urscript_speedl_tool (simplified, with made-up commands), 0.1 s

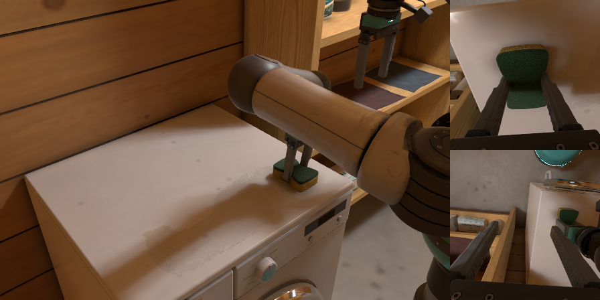R 317 389 883, 0 100 0, -77 0 -64, 80. L 160 607 833, -8 99 9, -77 0 -64, 45. Camera 1481, -1 55 84, 100 1 0

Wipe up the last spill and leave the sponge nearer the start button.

right: speedl(in_tool([0.000, 0.000, 0.000, 0.00, 0.00, 0.00]), a=5)
right: rq_move(0)
left: speedl(in_tool([0.000, 0.000, 0.000, 0.00, 0.00, 0.00]), a=5)
left: rq_move(1)
